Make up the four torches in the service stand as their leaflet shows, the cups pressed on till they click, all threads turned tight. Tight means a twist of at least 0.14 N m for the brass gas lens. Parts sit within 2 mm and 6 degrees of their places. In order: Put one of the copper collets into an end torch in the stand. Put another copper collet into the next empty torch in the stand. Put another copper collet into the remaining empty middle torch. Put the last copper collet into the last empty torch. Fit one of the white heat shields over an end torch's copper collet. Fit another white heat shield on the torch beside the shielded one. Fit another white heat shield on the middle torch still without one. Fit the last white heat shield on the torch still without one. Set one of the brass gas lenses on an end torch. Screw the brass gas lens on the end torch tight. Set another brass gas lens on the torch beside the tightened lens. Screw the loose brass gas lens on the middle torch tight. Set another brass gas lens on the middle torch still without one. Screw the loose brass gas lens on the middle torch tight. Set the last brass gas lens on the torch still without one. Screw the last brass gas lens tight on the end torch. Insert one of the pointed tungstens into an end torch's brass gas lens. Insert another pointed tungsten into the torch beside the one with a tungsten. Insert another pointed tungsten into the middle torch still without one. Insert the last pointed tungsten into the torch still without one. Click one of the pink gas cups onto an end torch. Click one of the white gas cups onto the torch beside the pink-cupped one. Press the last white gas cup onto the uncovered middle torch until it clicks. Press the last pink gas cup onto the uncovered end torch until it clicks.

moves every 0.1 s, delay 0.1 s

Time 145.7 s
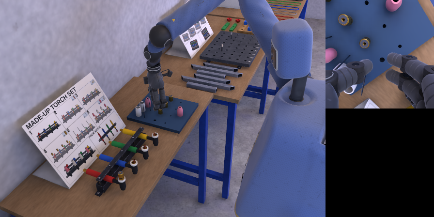C535 R482725585500600499540499408022t500477677i515521678m485521678e575601629

R507508520501489500500e508516515
R503506508501495500500e501508506
R501502501e499504502
R501500500
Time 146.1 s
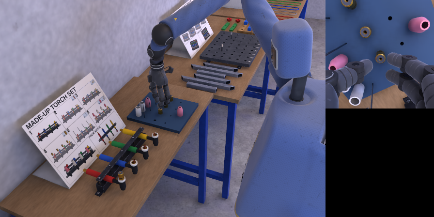C535 R484729593500600499553500415022t500477677i515521678m485521678e580606635

R501499500501500500500
hold
R500499498
hold
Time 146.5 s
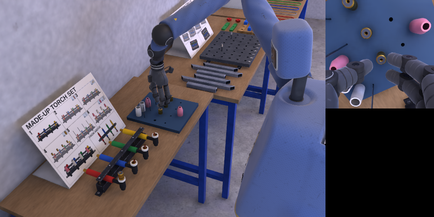C535 R484729594500600500553500415022t500477677i515521678m485521678e580606635

hold
hold
R500498498
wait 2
R500500498
R500506499
